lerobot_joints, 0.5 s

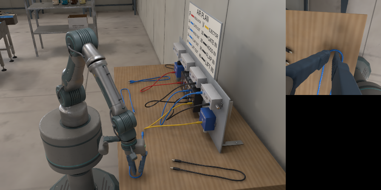R joints 52 27 109 9 36 -145, 384 -420 829, 16 -6 -99, -98 7 -16, 11. Torso joints 49. Base. Camera 414 -1222 1663, 0 87 -50, 100 -1 -1
{"j1.pos": 52.2, "j2.pos": 27.2, "j3.pos": 108.8, "j4.pos": 8.8, "j5.pos": 35.7, "j6.pos": -144.7, "grip.pos": 12, "t1.pos": 49.5, "forward.pos": 0.0, "left.pos": 0.0, "turn_left.pos": 0.0}

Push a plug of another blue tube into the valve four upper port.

{"j1.pos": 52.2, "j2.pos": 25.2, "j3.pos": 107.8, "j4.pos": 7.9, "j5.pos": 38.4, "j6.pos": -143.7, "grip.pos": 12, "t1.pos": 49.5, "forward.pos": 0.0, "left.pos": 0.0, "turn_left.pos": 0.0}
